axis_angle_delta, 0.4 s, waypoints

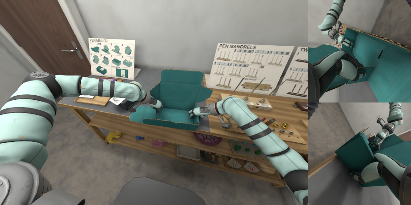R 520 -101 855, 25 14 -96, -5 99 13, 5, tips 24 29 103, 18 46 104, 4 48 104. L 511 111 886, 40 1 -92, -1 100 1, 0, tips 13 -31 104, 18 -40 105, 4 -41 105. Base. Camera 139 22 1355, 65 19 -74, 24 -97 -3

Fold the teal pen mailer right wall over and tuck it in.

right position: 0.0 -0.2 -0.9; rotation: 0.44 -0.84 0.32 6.0; gripper: 0.0; thumb: -0.9 1.4 -0.4; index: -0.1 -0.7 -0.3; middle: 0.0 -0.2 -0.1
left position: 0.5 0.0 -0.4; rotation: 0.16 0.98 -0.15 0.4; thumb: 0.4 -2.6 -1.2; index: -0.3 1.9 -1.1; middle: 0.0 0.6 -0.3
